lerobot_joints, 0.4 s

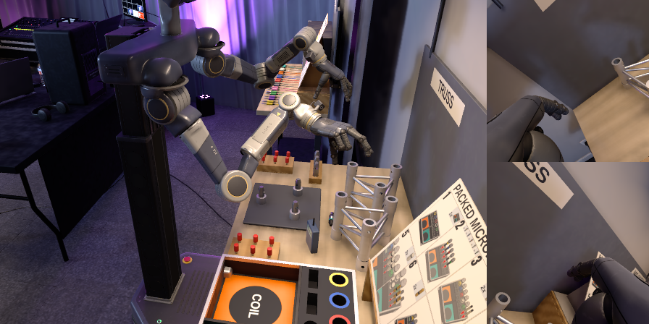R joints 8 43 -48 97 -34 -95 56, 599 -140 307, 48 -29 -83, 72 -40 56, 96, tips 15 -12 123, 23 106 124, 6 106 125, -10 41 66, -21 39 60. L joints 49 70 -52 100 51 -97 28, 539 264 337, 0 0 -100, -100 0 0, 96, tips 15 12 123, 23 -106 124, 6 -106 125, -10 -40 66, -21 -39 59. Torso joints 608. Base. Camera 500 -1184 861, -18 85 -49, 98 20 -2
{"right_j1.pos": 8.1, "right_j2.pos": 43.1, "right_j3.pos": -48.4, "right_j4.pos": 97.0, "right_j5.pos": -33.6, "right_j6.pos": -94.7, "right_j7.pos": 56.4, "right_grip.pos": 100, "right_thumb_x.pos": 15.0, "right_thumb_y.pos": -12.3, "right_thumb_z.pos": 123.0, "right_index_x.pos": 23.2, "right_index_y.pos": 105.5, "right_index_z.pos": 124.3, "right_middle_x.pos": 6.1, "right_middle_y.pos": 106.3, "right_middle_z.pos": 125.3, "right_ring_x.pos": -9.7, "right_ring_y.pos": 40.5, "right_ring_z.pos": 66.5, "right_little_x.pos": -21.5, "right_little_y.pos": 38.9, "right_little_z.pos": 59.6, "left_j1.pos": 49.4, "left_j2.pos": 69.8, "left_j3.pos": -52.2, "left_j4.pos": 99.5, "left_j5.pos": 50.5, "left_j6.pos": -96.9, "left_j7.pos": 28.1, "left_grip.pos": 100, "left_thumb_x.pos": 15.1, "left_thumb_y.pos": 12.3, "left_thumb_z.pos": 123.0, "left_index_x.pos": 23.2, "left_index_y.pos": -105.6, "left_index_z.pos": 124.3, "left_middle_x.pos": 5.9, "left_middle_y.pos": -106.2, "left_middle_z.pos": 125.3, "left_ring_x.pos": -10.1, "left_ring_y.pos": -39.9, "left_ring_z.pos": 66.5, "left_little_x.pos": -21.0, "left_little_y.pos": -39.0, "left_little_z.pos": 59.2, "t1.pos": 608.4, "forward.pos": 0.0, "left.pos": 0.0, "turn_left.pos": 0.0}

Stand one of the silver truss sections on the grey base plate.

{"right_j1.pos": 13.8, "right_j2.pos": 40.0, "right_j3.pos": -57.2, "right_j4.pos": 96.4, "right_j5.pos": -30.7, "right_j6.pos": -94.5, "right_j7.pos": 64.2, "right_grip.pos": 100, "right_thumb_x.pos": 14.9, "right_thumb_y.pos": -12.0, "right_thumb_z.pos": 123.1, "right_index_x.pos": 22.6, "right_index_y.pos": 105.6, "right_index_z.pos": 124.3, "right_middle_x.pos": 5.4, "right_middle_y.pos": 106.3, "right_middle_z.pos": 125.3, "right_ring_x.pos": -9.7, "right_ring_y.pos": 40.7, "right_ring_z.pos": 66.5, "right_little_x.pos": -20.5, "right_little_y.pos": 38.5, "right_little_z.pos": 60.1, "left_j1.pos": 49.4, "left_j2.pos": 69.9, "left_j3.pos": -52.1, "left_j4.pos": 99.5, "left_j5.pos": 50.6, "left_j6.pos": -97.0, "left_j7.pos": 28.1, "left_grip.pos": 100, "left_thumb_x.pos": 15.1, "left_thumb_y.pos": 12.0, "left_thumb_z.pos": 123.1, "left_index_x.pos": 22.6, "left_index_y.pos": -105.7, "left_index_z.pos": 124.2, "left_middle_x.pos": 5.5, "left_middle_y.pos": -106.2, "left_middle_z.pos": 125.3, "left_ring_x.pos": -10.3, "left_ring_y.pos": -40.3, "left_ring_z.pos": 66.4, "left_little_x.pos": -20.7, "left_little_y.pos": -39.0, "left_little_z.pos": 59.2, "t1.pos": 608.2, "forward.pos": 0.0, "left.pos": 0.0, "turn_left.pos": 0.0}
